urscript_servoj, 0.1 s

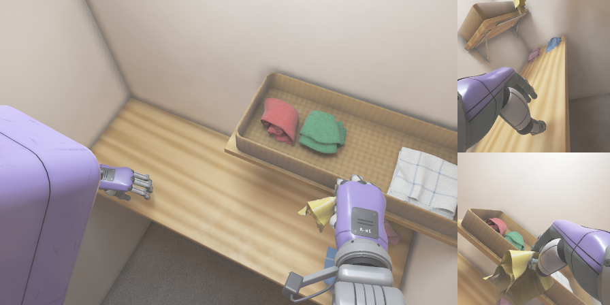R joints 42 34 18 139 50 -99 12, 436 -264 1208, 44 10 -89, 87 19 45, 0, tips 16 45 121, 21 58 124, 4 57 123, -12 55 122. L joints 7 39 1 108 84 -66 -60, 370 209 888, 12 -25 -96, -42 86 -28, 47, tips 15 -16 124, 21 -77 126, 4 -78 126, -13 -78 122. Torso joints 505. Base. Camera 183 -213 1748, 42 26 -87, 44 -90 -5
servoj([0.7335, 0.6003, 0.3057, 2.4197, 0.8647, -1.7286, 0.2068]) # right
rq_move(255) # right
set_thumb([0.016, 0.045, 0.121]) # right
set_index([0.021, 0.058, 0.124]) # right
set_middle([0.004, 0.057, 0.123]) # right
set_ring([-0.012, 0.055, 0.122]) # right
servoj([0.1306, 0.6880, 0.0110, 1.8852, 1.4607, -1.1510, -1.0530]) # left
rq_move(131) # left
set_thumb([0.015, -0.016, 0.124]) # left
set_index([0.021, -0.077, 0.126]) # left
set_middle([0.004, -0.078, 0.126]) # left
set_ring([-0.013, -0.078, 0.122]) # left
set_torso([0.505])
set_base([0.000, 0.000, 0.0000])

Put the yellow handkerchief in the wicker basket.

servoj([0.8133, 0.6805, 0.2130, 2.3932, 0.8336, -1.7338, 0.3217]) # right
set_thumb([0.017, 0.052, 0.118]) # right
set_index([0.020, 0.050, 0.122]) # right
set_middle([0.004, 0.056, 0.123]) # right
set_ring([-0.013, 0.055, 0.122]) # right
set_middle([0.004, -0.077, 0.126]) # left
set_ring([-0.013, -0.079, 0.122]) # left
set_base([0.000, 0.000, -0.0001])
